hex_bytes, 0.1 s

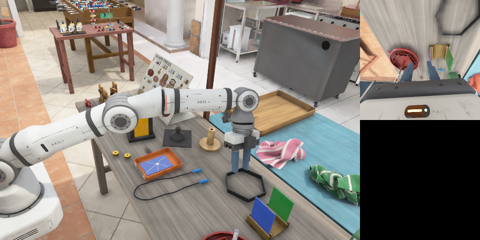R 220 583 625, 4 94 -33, 86 13 49, 36. Camera 810, 2 55 84, 100 -4 0

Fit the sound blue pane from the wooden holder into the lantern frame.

73083B8A87A37957FEAD2
